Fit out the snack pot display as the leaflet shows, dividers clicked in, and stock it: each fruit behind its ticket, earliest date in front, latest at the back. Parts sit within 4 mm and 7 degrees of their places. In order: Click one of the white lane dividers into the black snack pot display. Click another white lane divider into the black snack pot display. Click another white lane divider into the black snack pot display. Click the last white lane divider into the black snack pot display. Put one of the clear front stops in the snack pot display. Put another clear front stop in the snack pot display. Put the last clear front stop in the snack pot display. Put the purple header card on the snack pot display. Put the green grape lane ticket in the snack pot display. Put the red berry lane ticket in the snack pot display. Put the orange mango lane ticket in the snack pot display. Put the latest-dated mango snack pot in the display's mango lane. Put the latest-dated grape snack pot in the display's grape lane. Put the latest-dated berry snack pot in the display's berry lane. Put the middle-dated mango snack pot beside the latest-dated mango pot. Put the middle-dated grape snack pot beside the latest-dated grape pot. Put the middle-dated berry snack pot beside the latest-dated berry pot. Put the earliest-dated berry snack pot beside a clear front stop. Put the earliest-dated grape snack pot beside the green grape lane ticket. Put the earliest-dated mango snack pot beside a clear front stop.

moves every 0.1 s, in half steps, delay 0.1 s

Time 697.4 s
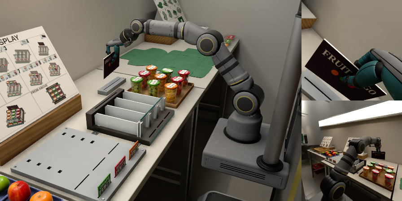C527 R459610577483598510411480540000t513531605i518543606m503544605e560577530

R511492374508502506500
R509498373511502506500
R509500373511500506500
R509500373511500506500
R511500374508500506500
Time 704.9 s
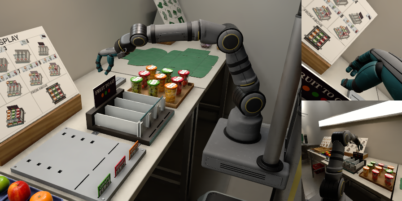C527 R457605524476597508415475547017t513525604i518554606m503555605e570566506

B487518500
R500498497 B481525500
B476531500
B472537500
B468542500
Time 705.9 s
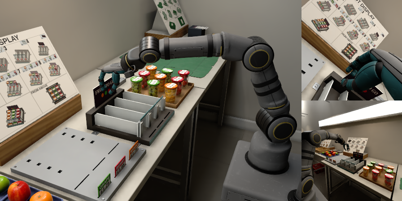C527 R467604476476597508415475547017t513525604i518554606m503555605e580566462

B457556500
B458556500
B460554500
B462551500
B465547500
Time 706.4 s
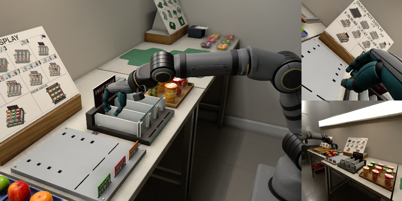C527 R475604439476597508415475547017t513525604i518554606m503555605e587566425

B468542500
B472536500
B477530500
B482524500
B487518500
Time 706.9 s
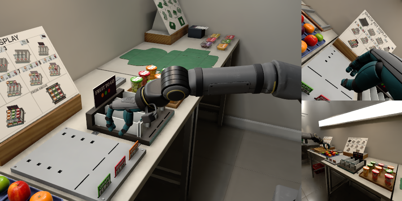C527 R480604415476597508415475547017t513525604i518554606m503555605e593566399

B493510500
hold
hold
hold
hold
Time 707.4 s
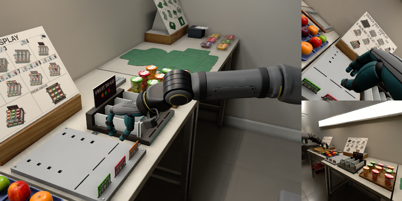C527 R481604411476597508415475547017t513525604i518554606m503555605e594566393

hold
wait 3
Re500512500
R501498501e499520501
Re499530501
R500496503e499534501
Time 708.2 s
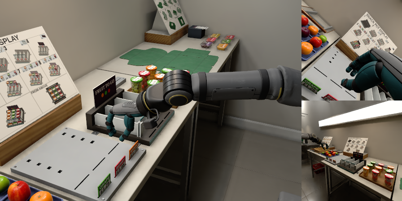C527 R481605411476597508415476547017t513525604i518554606m503555605e594567393

Re496542501
Re494548503
Re493552501
Re492554503
Re490556501
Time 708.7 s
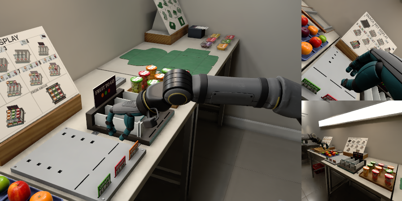C527 R481604411476597508415475547017t513525604i518554606m503555605e593576393

Re487558501
Re484560501
Re483562503
R501500501e480560503
Re480556503
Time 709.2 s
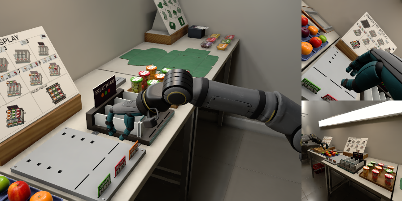C527 R481604411476597508415475547017t513525604i518554606m503555605e590589394

Re482550501
Re482542501
Re486532500
R500502503
hold
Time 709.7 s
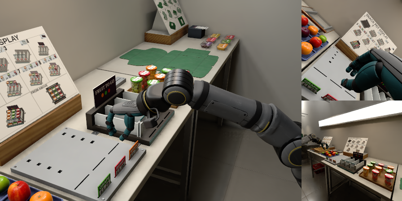C527 R481604411476597508415475547017t513525604i518554606m503555605e586599394

hold
hold
R497504500
R490530496503498503500
R480564489506496506500
R473596481510494507500
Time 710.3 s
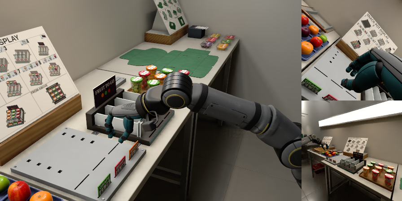C527 R480607410476597509415474546017t513525604i518554606m503555605e586600394

R468612479510492507500
R469610477510492507500
R473594481507492507500
R483560489
R493528496
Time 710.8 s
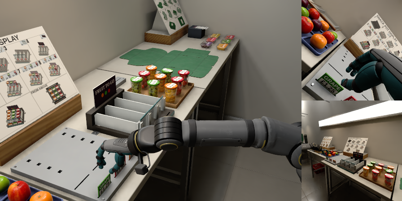C527 R473629406470594514414467540017t513525604i518554606m503555605e589598391

R499508501501500501500
hold
hold
hold
R496516504
R491532506t500502500i500496500m500497500
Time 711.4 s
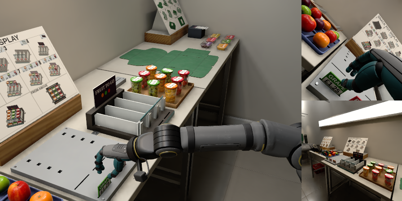C527 R473631406469594515415466539017t513525604i518554606m503555605e589598391

R491544506499500499500t500504500i500494500m500495500
R494542503t500504500i500494500m500495500
R499528504t500504500i500493499m500495500
R500514503t500504500i500493500m500495500
Rt500504500m500495500
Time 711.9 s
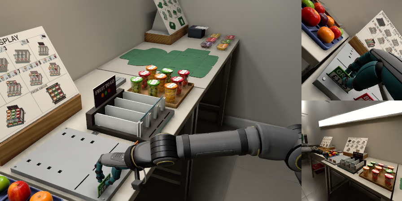C527 R471638406470594514414466539007t513529604i518547606m503549605e588599390

Rt500504500m500495500
Rt500502499m500499499
R500498500i500497498
R500484500
R503468503i500498499
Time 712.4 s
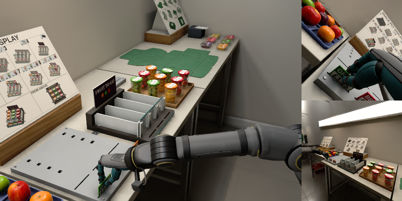C527 R471639406470594514414466539001t513530604i518543606m503545605e588599390

R523454514
R544452530
R562464560501500499500
R570480588504500496500
R570492611507502493500
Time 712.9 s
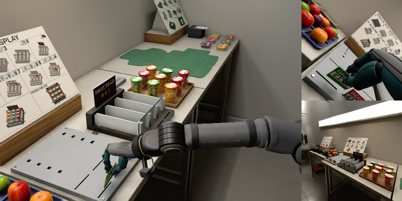C527 R477631411469594514414466539001t513530604i518543605m503545605e594596392

R567496622507502493500
R563498626506502492500
R563500626506502492500
R563500626507502490500
R563500626509502492500
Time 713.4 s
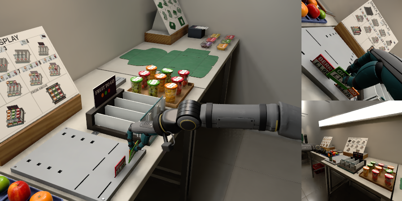C527 R492630436474595519413469539001t513530604i518543605m503545605e603592398

R562498628509502492500
R562498628509502492500
R562500628507502490500
R563500626507502493500
R563500626507502493500
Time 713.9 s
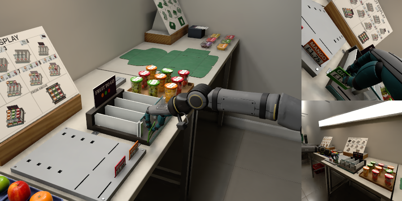C527 R505630463481595525412472538001t513530604i518543605m503545605e605592403

R556502622507502493500
R535508606506502494500
R512514583
R498512552
hold
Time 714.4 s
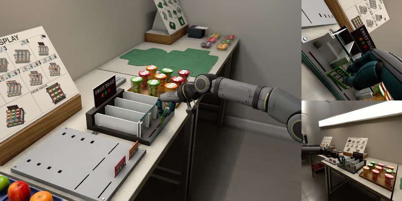C527 R515631488485595529411475538001t513530604i518543605m503545605e601595411

hold
hold
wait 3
R499500499
hold
R499500499
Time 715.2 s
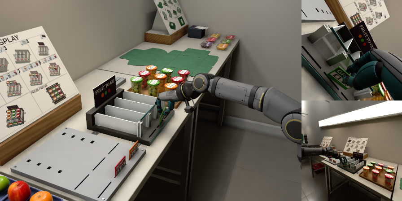C527 R514632491485595529411475538001t513530604i518543605m503545605e600596413

hold
hold
R500504500501506499500
R499506501503512500500
R499508501503516503500
R500508503503516503500
